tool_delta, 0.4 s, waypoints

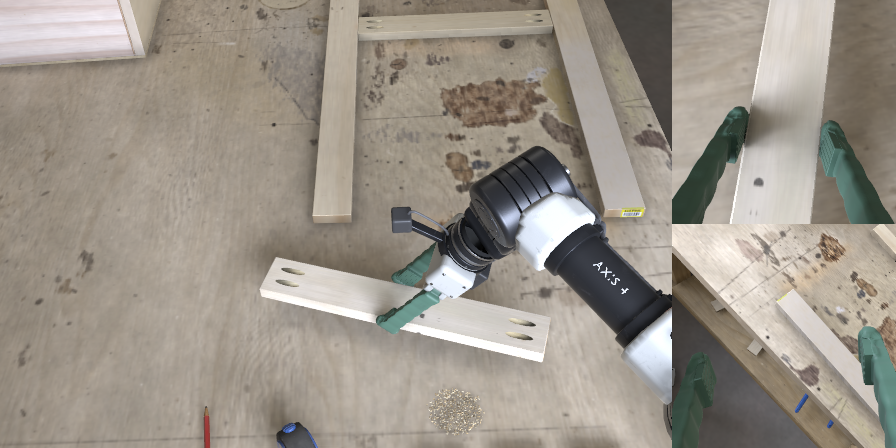R 613 627 957, -62 73 -29, -72 -39 57, 124. L 27 854 667, -52 84 18, 32 -1 95, 62. Camera 920, -5 72 69, 100 7 0

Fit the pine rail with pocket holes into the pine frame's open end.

R500500500 L492646464511501483488
